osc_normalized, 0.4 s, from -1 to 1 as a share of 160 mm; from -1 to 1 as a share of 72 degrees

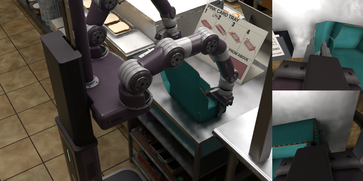R 492 -196 17, -16 2 -99, -1 -100 -2, 13. L 487 161 158, 7 -21 -97, -2 -98 21, 20. Base. Camera -468 -1185 1287, 36 68 -64, 87 -50 -4

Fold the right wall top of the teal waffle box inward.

[0.000, 0.000, 0.000, 0.000, 0.000, 0.000, 0.91, 0.030, 0.119, -0.216, 0.035, -0.002, 0.001, 0.99, 0.000, 0.000, 0.000]
